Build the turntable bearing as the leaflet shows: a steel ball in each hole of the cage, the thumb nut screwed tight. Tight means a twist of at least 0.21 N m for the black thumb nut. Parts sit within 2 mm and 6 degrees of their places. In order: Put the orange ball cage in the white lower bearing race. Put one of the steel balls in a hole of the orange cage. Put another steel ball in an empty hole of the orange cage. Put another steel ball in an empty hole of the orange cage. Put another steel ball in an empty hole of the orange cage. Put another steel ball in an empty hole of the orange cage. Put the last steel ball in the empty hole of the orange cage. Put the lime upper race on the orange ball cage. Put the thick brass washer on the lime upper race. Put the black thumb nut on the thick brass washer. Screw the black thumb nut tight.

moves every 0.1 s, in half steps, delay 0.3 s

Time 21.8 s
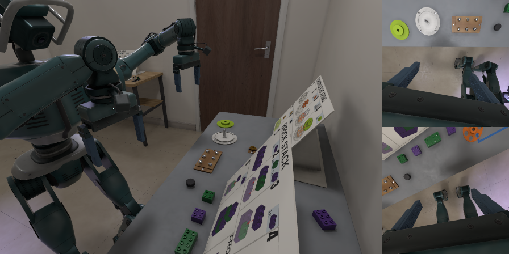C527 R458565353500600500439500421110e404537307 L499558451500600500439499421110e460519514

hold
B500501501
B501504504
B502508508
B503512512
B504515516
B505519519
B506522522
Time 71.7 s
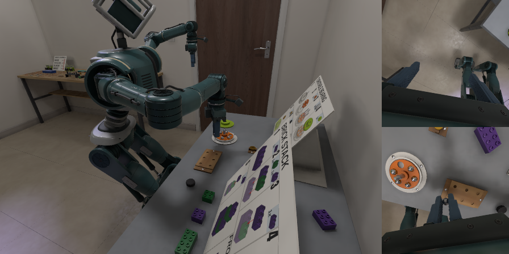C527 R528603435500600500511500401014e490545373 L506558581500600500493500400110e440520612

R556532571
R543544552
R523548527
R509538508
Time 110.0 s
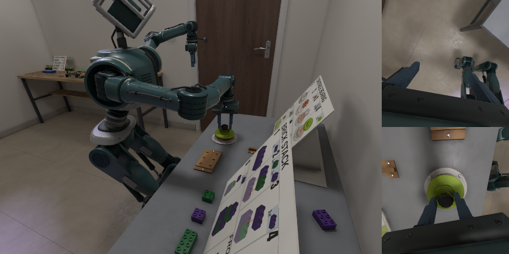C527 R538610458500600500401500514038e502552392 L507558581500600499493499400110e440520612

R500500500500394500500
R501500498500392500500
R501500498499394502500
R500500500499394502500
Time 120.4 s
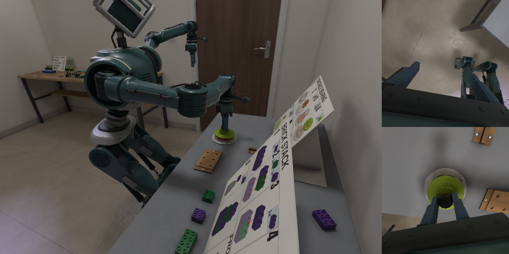C527 R538610458500600500477500403030e502551391 L506558581500600499493499400110e440520612

R502502501500608500500
R502502501500606500500
R502502501500606500500e503498503
R502502501500606500500
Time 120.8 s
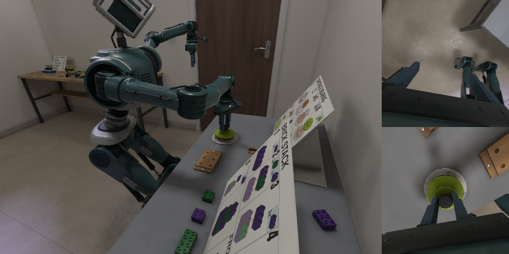C527 R537610458500600500414500450030e502552391 L506558581500600499493499400110e440520612

R504502502500606500500
R504502502498606499500
R504502502498608499500
R504502502500608500500
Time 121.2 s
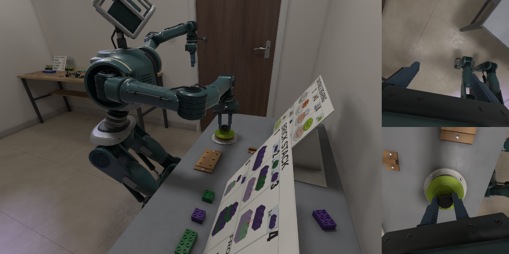C527 R537610458500600500404500528030e502552391 L506558581500600499493499400110e440520612

R504502500499606497500
R504502500499606497500
R504502500498608499500
R504502500498606499500
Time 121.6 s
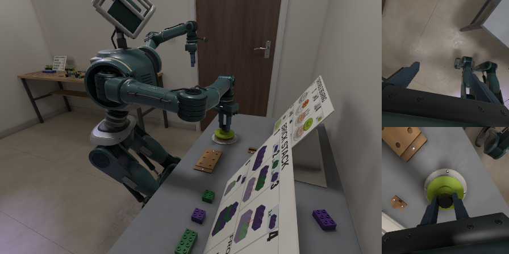C527 R537610458499600500454500589030e501554392 L506558581500600499493499400110e440520612

R504502500498606499500
R504502500498608499500
R505502498496606498500
R505502498496606498500
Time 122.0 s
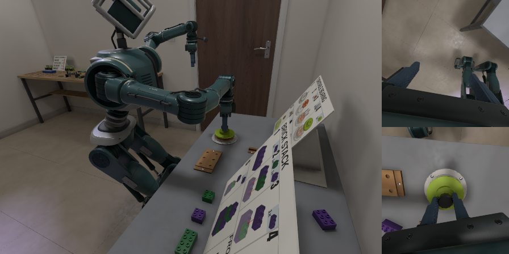C527 R537610458499600501533500595030e501556392 L506558581500600499493499400110e440520612

R505502498498608499500
R503502497498606499500
R503502497498594499500
R503502497498556499500
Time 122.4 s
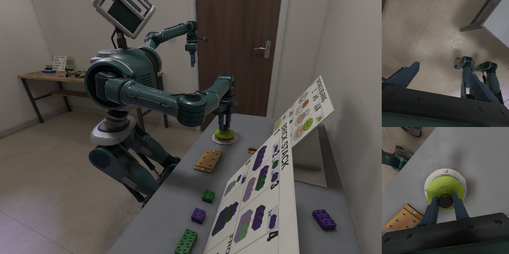C527 R537610458500600501591500541030e501558392 L506558581500600499493499400110e440520612

R503502497498520499500
hold
hold
R500500500500500500500
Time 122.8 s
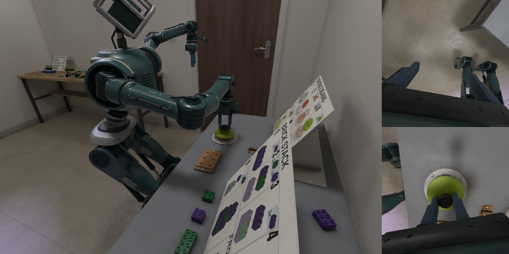C527 R537610458500600501599500488030e501560392 L506558581500600499493499400110e440520612

hold
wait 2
R500500500500498500515
R500500500500500500507
R500500500500500500500
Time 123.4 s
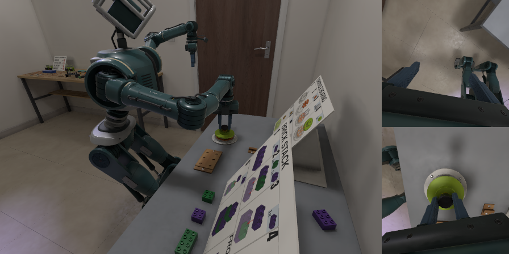C527 R537610458500600501599500486030e501560392 L507558581500600499493499400110e440520612

hold
R500500500500494500500
R503500499500458500500
R503500499500416500500
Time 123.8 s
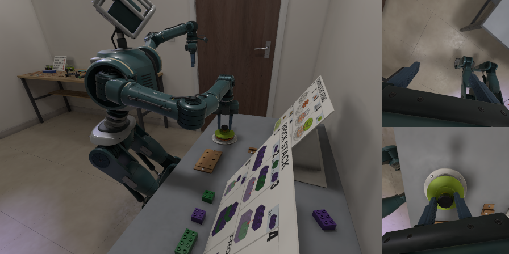C527 R537610458500600500599500486037e501560392 L507558581500600499493499400110e440520612

R501500498500398500500
R500500500500394500500
R500500500500392500500
R500500500500394500500
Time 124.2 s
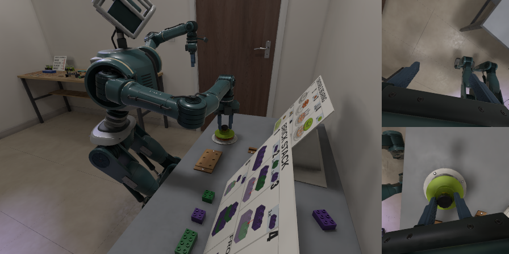C527 R538610458500600500596500528037e501558392 L507558581500600499493499400110e440520612

R500500500500392500500
R500500500500394500500
R500500500500394500500
R500500500499392502500
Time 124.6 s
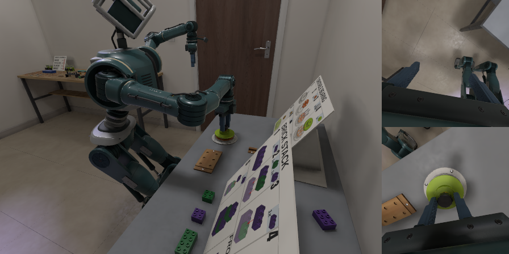C527 R538610458500600500545500589037e501556392 L507558581500600499493499400110e440520612

R500500500501392503500
R500500500502392501500
R500500500500392500500
R500500500500394500500
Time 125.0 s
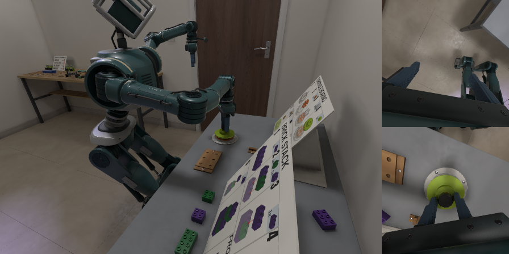C527 R538610458500600500466500594037e502555392 L507558581500600499493499400110e440520612

R500500500502392501500
R500500500502392501500
R500500500500392500500
R500500500500398500500
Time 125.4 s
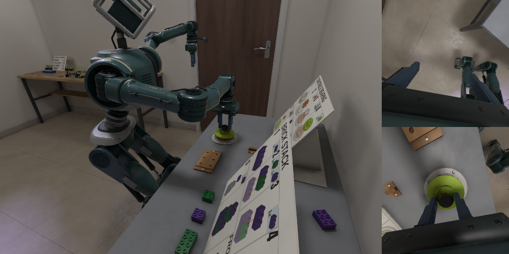C527 R538610458500600500413500550037e502554392 L507558581500600499493499400110e440520612

R500500500500434500500
R500500500500476500500
hold
hold
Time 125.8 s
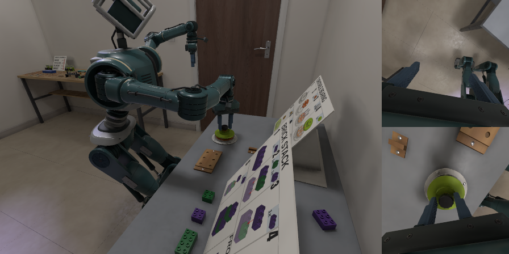C527 R538610458500600500406500466037e502552392 L507558581500600499493499400110e440520612

R500500500500500500462
hold
hold
hold
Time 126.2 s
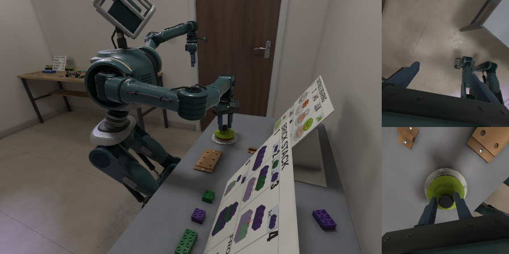C527 R538610458500600500408500461033e502552392 L507558581500600499493499400110e440520612

R502500501500520500500
R502500501500560500500
R502500501500592500500
R502500501500602500500
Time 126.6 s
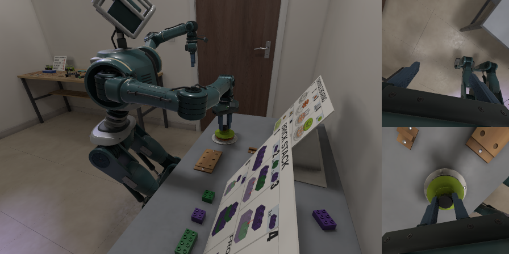C527 R537610458500600500406500467030e502552392 L506558581500600499493499400110e440520612

R504500502500604500500e500500500
R504500502501604498500
R504500502499604497500
R504500502498602499500
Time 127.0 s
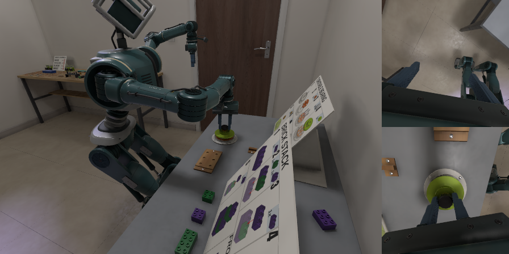C527 R537610458499600500407500537030e502553392 L506558581500600499493499400110e440520612

R504500500498604499500
R504500500499604497500
R504500500499604497500
R504500500499602497500
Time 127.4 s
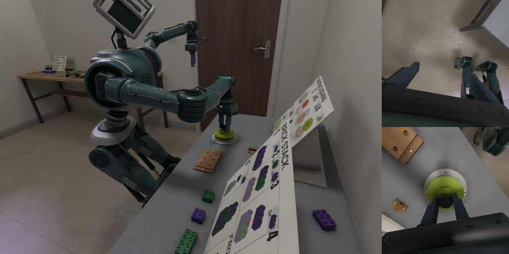C527 R537610458499600500459499591030e501555392 L506558581500600499493499400110e440520612

R504500500496602498500
R504500500496604498500
R504500500498600499500
R503500497498586499500
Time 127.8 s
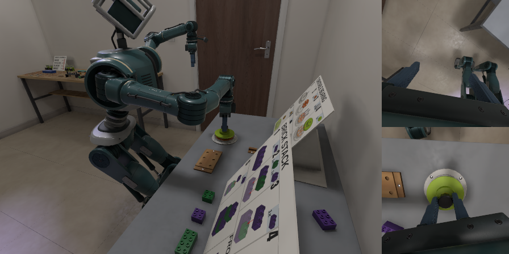C527 R537610458499600501534500594030e501556392 L506558581500600499493499400110e440520612

R503500497498576499500
R503500497498566499500
R503500499498556499500
R502500501500548500500
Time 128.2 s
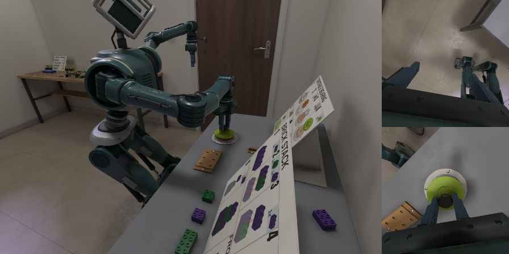C527 R537610458500600501584500554031e501558392 L506558581500600499493499400110e440520612

R501500503500536500500
hold
hold
hold
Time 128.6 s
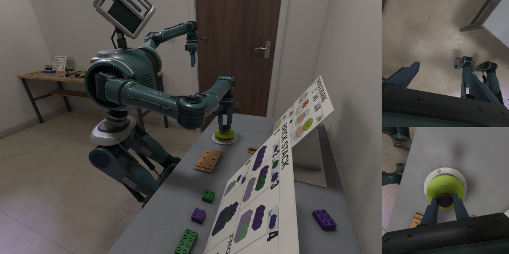C527 R537610458500600500597500523031e501559392 L506558581500600499493499400110e440520612

R502500501500502500515
R502500501500502500512
hold
hold
hold
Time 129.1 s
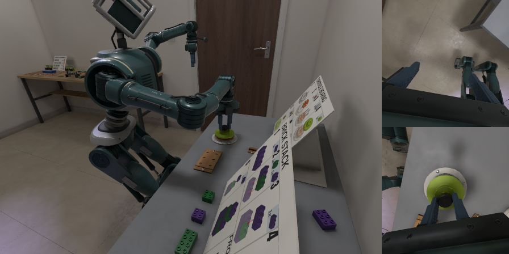C527 R538610458500600500598500521038e501559392 L507558581500600499493499400110e440520612

hold
R500478500
R498452499500498500500
R495428491500486500500
R491420481500474500500
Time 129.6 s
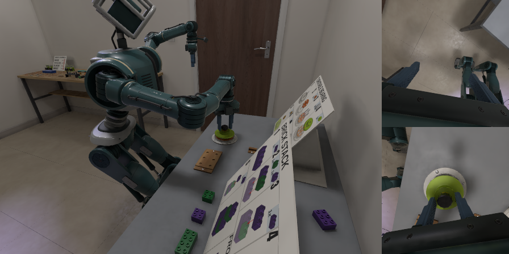C527 R538608458500600500598500521042e501558392 L507558581500600499493499400110e440520612

R479426463500468500500
R468440444500466500500e474454445
R462458431500468500500e461454430
R461470430502470501500e456472435
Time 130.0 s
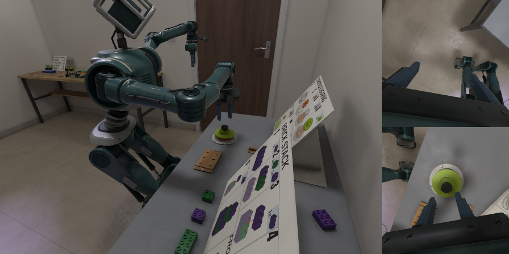C527 R535592454500600500593500537042e500551388 L507558581500600499493499400110e440520612

R467480442501474503500
R476486459499482502500
R487494479
hold
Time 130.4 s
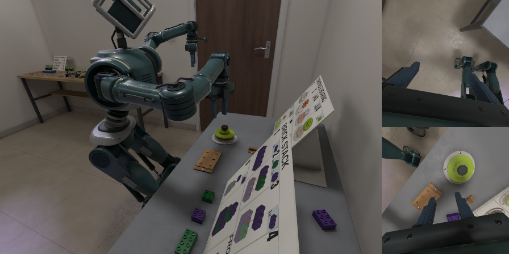C527 R527585439500600501582499557042e491544374 L506558581500600499493499400110e440520612

hold
R500500500500500500500
hold
hold
hold
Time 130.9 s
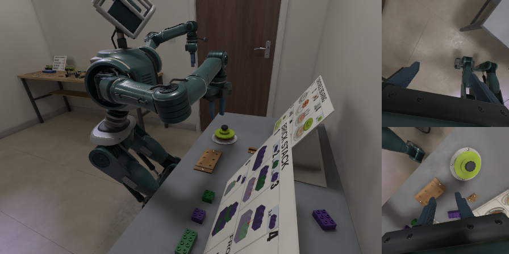C527 R526584437500600500580500560042e489544372 L507558581500600499493499400110e440520612

hold
hold
hold
hold
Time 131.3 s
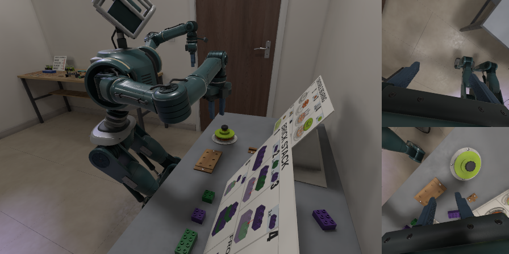C527 R526584436500600500580500560042e489544372 L507558581500600499493499400110e440520612

hold
hold
hold
hold
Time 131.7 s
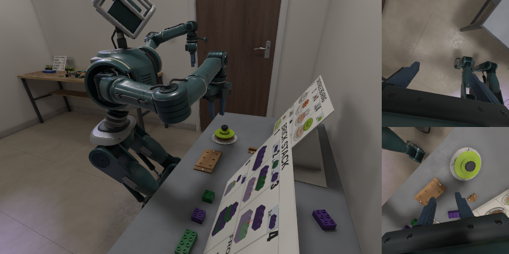C527 R526584437500600500580500560042e489544372 L507558581500600499493499400110e440520612

done
